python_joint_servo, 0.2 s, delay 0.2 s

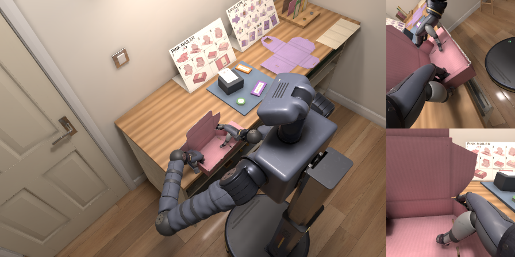R joints 16 38 -69 113 -35 -54 123, 447 -51 848, 41 53 -74, 91 -33 26, 83, tips 19 -2 124, 21 96 125, 4 96 125, -12 97 122, -27 97 106. L joints 35 50 -60 108 75 -61 -42, 405 154 849, 0 10 -100, -6 99 10, 12, tips 16 -48 121, 21 -74 125, 4 -76 125, -12 -74 121, -28 -88 110. Torso joints 767. Base. Camera -182 535 2184, 48 -33 -82, -68 -73 -11
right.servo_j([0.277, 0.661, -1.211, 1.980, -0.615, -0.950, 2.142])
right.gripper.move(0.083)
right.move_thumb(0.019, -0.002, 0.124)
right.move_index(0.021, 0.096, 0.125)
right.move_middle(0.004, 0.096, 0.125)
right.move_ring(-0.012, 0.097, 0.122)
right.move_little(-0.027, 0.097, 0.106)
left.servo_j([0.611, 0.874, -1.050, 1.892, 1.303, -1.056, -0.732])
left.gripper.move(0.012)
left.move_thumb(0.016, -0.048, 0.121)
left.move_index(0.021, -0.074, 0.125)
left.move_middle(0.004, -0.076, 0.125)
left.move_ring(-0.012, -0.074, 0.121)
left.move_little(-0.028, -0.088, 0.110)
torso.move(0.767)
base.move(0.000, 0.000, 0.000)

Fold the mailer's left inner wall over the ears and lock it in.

right.servo_j([0.267, 0.653, -1.223, 1.941, -0.671, -0.940, 2.144])
right.gripper.move(0.084)
right.move_thumb(-0.009, -0.004, 0.119)
right.move_index(0.022, 0.092, 0.126)
left.servo_j([0.605, 0.857, -1.063, 1.866, 1.287, -1.053, -0.738])
left.gripper.move(0.000)
left.move_thumb(0.017, -0.055, 0.119)
left.move_index(0.021, -0.068, 0.124)
left.move_middle(0.004, -0.079, 0.125)
left.move_ring(-0.012, -0.073, 0.121)
left.move_little(-0.028, -0.090, 0.109)
torso.move(0.766)
